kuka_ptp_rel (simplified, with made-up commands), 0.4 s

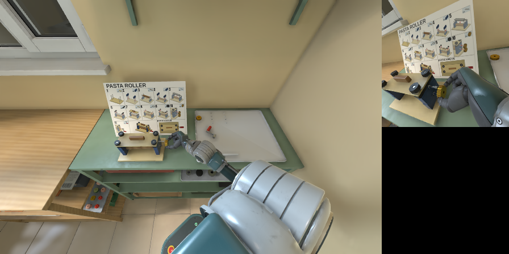R joints -23 25 3 129 19 -42 74, 454 -182 70, 51 64 -58, 78 -62 0, 14, tips 16 27 124, 16 67 125, 6 45 63, -10 43 56, -22 42 51. Torso joints 722. Base. Head -39 50. Camera 111 -52 619, 50 -40 -77, -63 -78 0

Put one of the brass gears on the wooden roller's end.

PTP_REL {A1 0.49, A2 -0.11, A3 -0.63, A4 -0.62, A5 0.09, A6 0.32, A7 -0.35}
GRIP(0.0)
